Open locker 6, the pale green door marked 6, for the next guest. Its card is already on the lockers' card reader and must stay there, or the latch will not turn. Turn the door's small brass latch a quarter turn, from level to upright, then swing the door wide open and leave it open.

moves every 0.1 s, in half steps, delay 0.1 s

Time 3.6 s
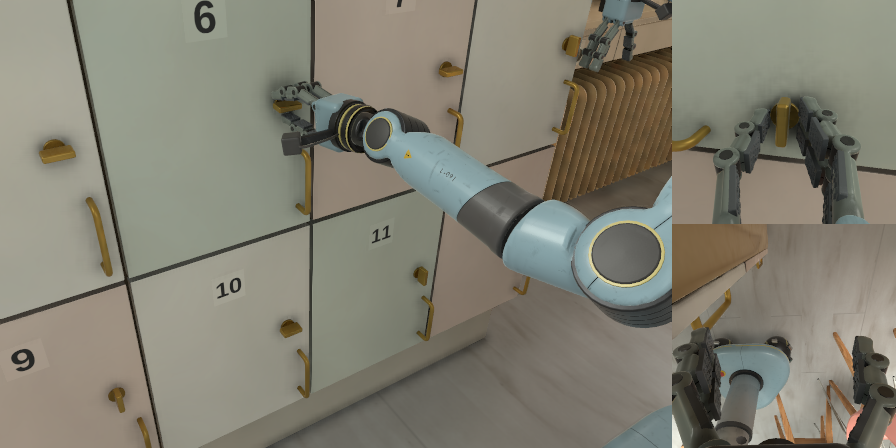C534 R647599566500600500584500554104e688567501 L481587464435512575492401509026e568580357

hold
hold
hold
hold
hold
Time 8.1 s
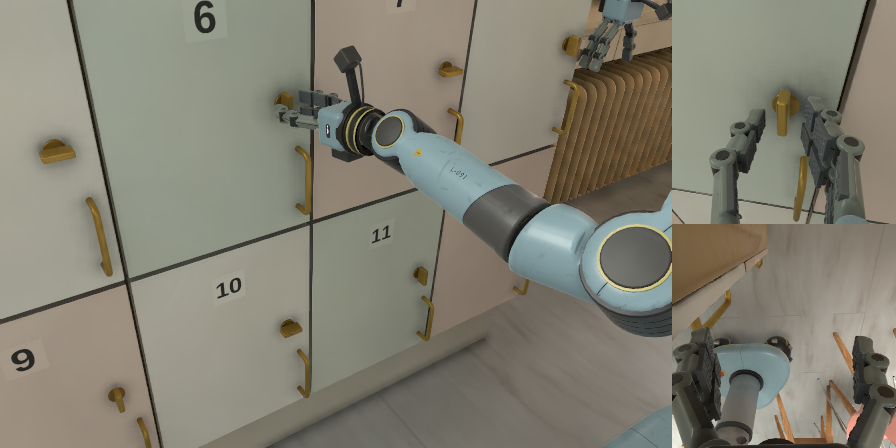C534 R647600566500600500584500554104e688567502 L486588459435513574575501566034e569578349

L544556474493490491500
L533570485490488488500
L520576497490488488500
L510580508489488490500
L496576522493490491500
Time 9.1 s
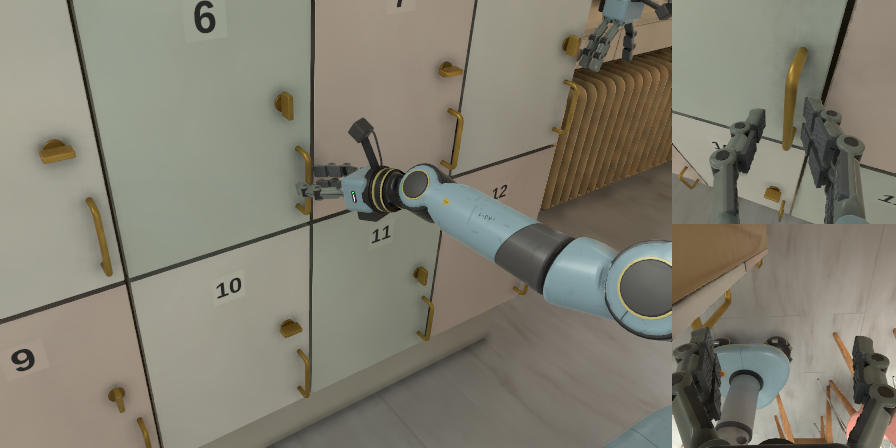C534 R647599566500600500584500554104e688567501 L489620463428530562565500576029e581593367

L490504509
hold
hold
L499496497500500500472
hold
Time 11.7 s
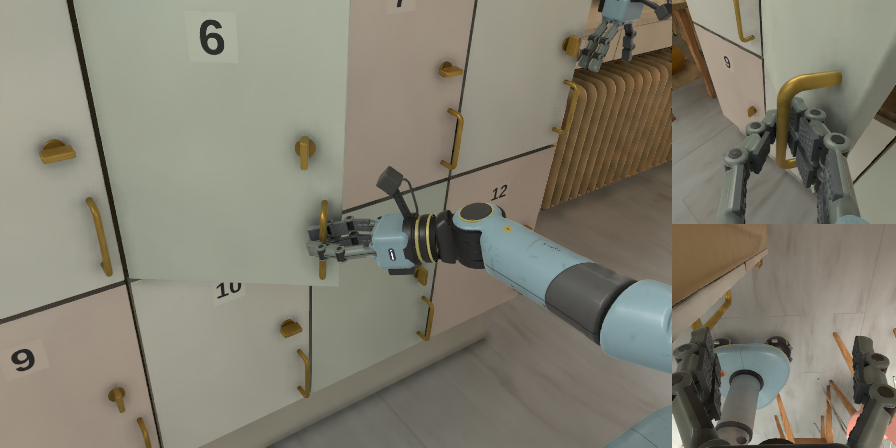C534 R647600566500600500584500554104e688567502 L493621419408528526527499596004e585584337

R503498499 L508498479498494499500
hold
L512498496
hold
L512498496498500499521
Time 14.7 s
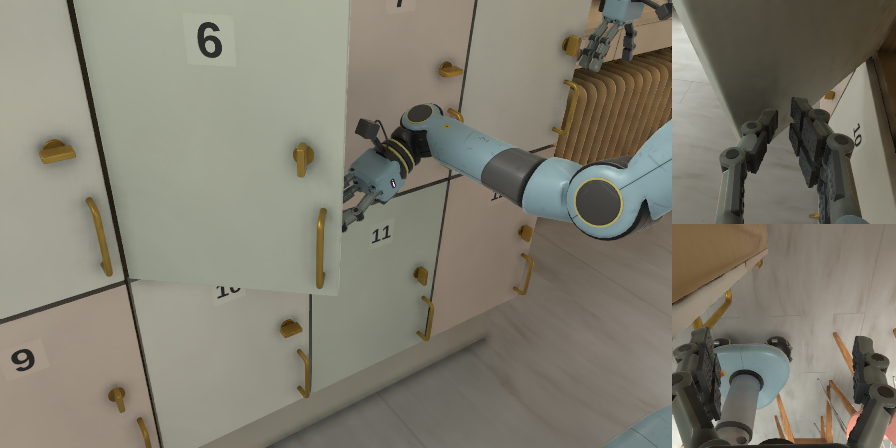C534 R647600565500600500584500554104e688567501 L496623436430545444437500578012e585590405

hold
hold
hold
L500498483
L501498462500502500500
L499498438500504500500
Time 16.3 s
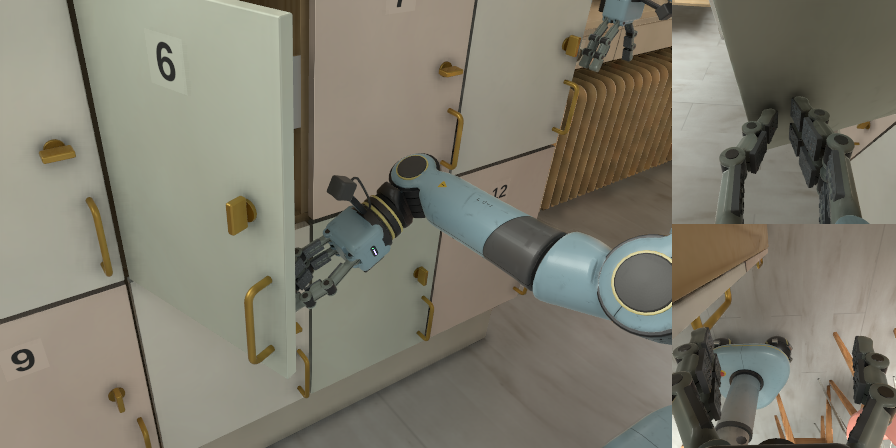C534 R647600566500600500584500554104e688567501 L483623389426545450444500583012e575586355

L453500442500504500500
L456498452500504500500
L458498457500504500500
L460498464
L463498467500502500500
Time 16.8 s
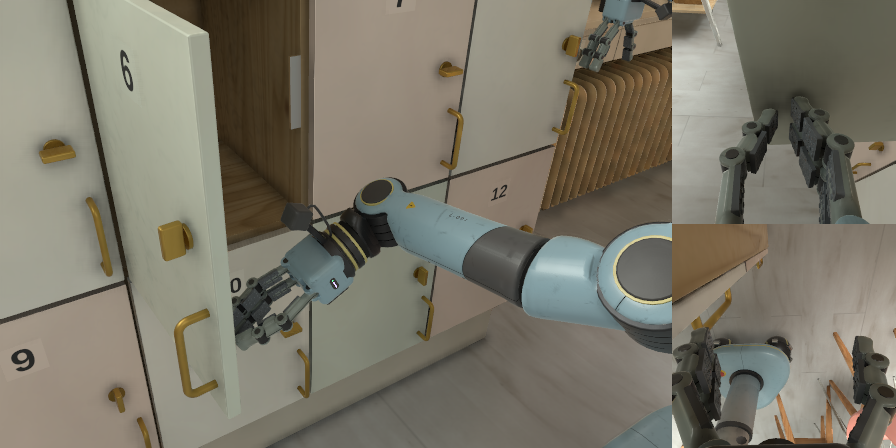C534 R647600566500600500584500554104e688567501 L470623375425545452446500584012e568577348

L467498473500502500500
L472498479500502500500
L477498483500502500500
L481498487500502500500
L486498491
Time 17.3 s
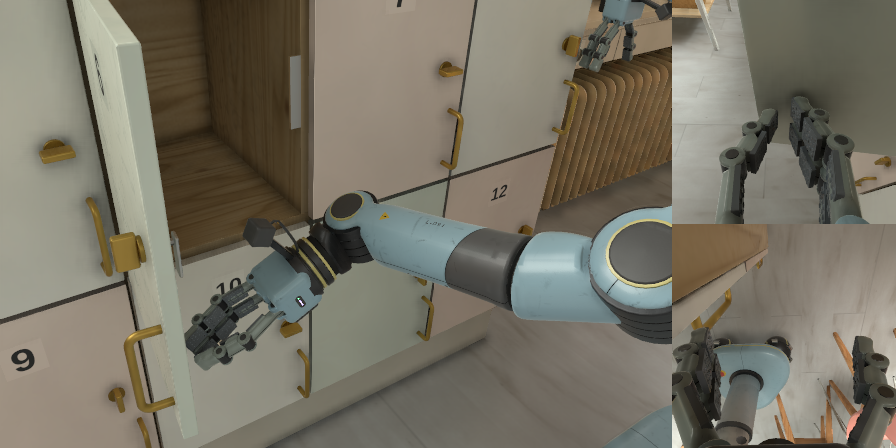C534 R647600566500600500584500554104e688567501 L462623369424545453448500585012e566574347

L491500495
L495500496
hold
hold
hold
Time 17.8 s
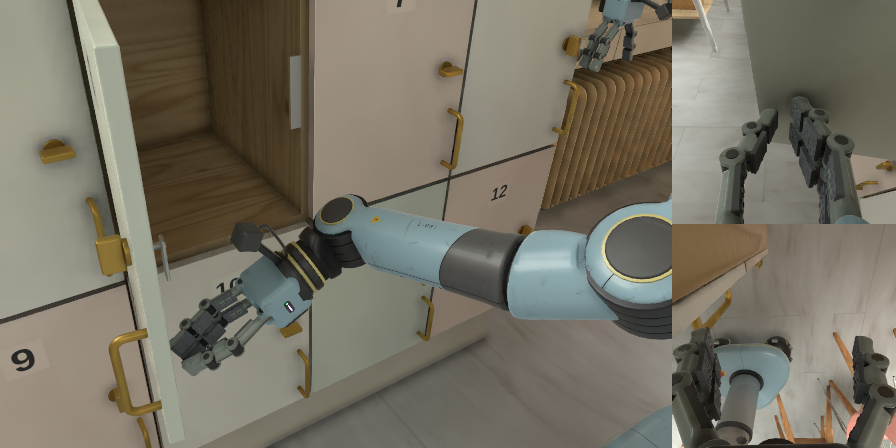C534 R647600566500600500584500554104e688567501 L460623367424545454448500585012e565574348

hold
hold
L502500501
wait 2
L500498500
hold
L504496501
L519488511
L539478523500500500540
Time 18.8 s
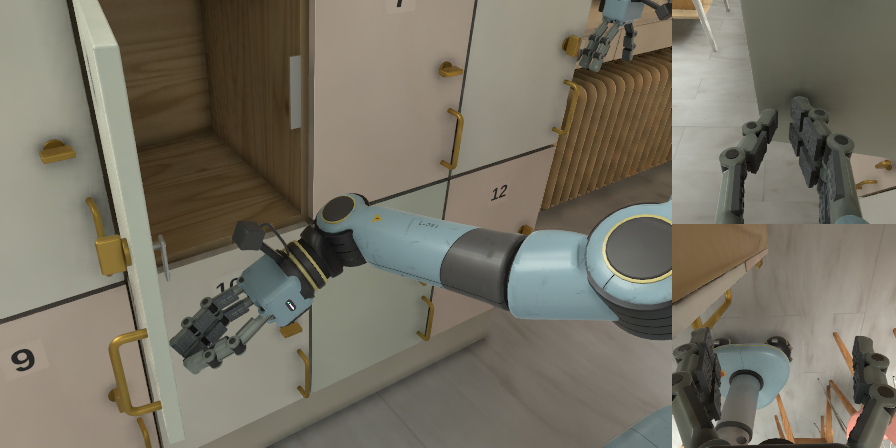C534 R647600566500600500584500554104e688567501 L462622369424545454448500585012e565574347

L556468533500500500540
L566462539500500500540
L570460541500500500540
L569460538500500500540
L558466532500500500531
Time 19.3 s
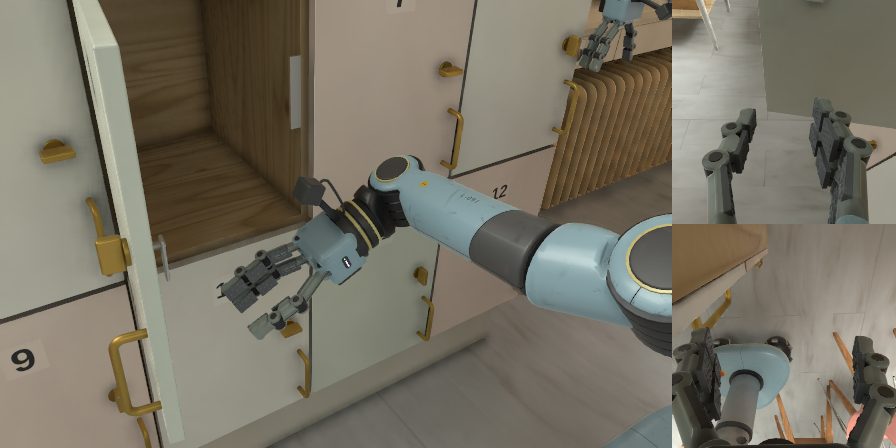C534 R647600566500600500584500554104e688567501 L479612379423545454449500586064e568572340

L546474526
L525486513
L507496505
hold
hold
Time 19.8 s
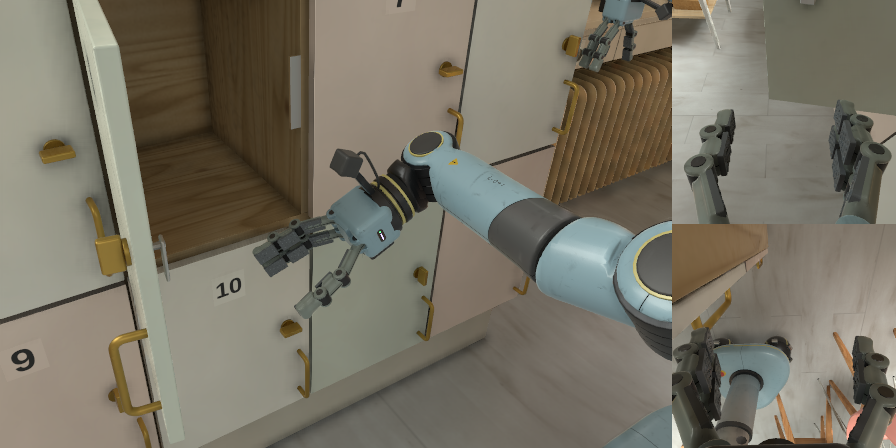C534 R647600565500600500584500554104e688567501 L485608383423545454449500586080e569573340

L503498499
hold
hold
hold
hold
hold
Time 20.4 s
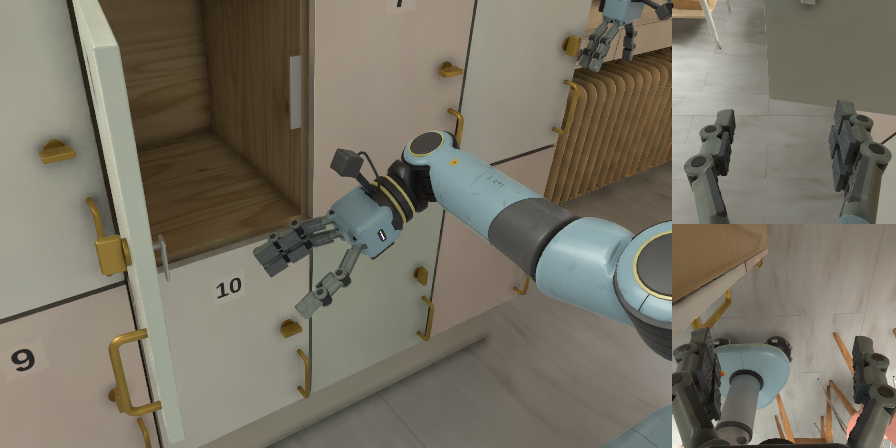C534 R647600566500600500584500554104e688567501 L485608382423545454449500586080e569573340

hold
hold
hold
hold
hold
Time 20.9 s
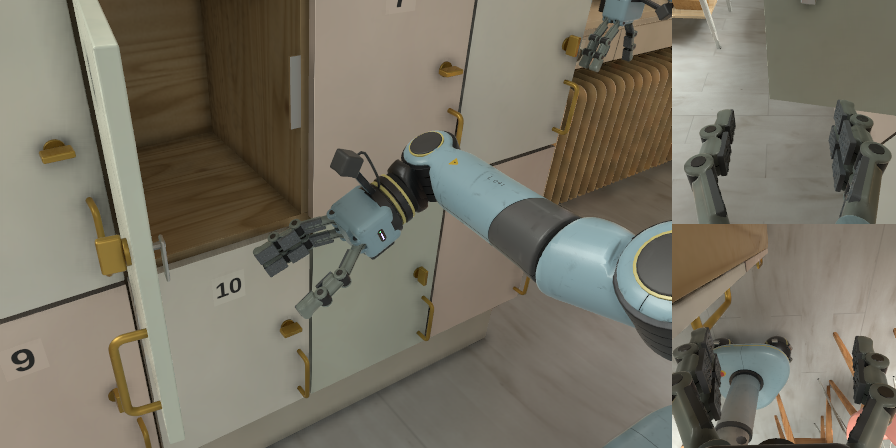C534 R647600566500600500584500554104e688567501 L485608382423545454449500586080e569573340

done
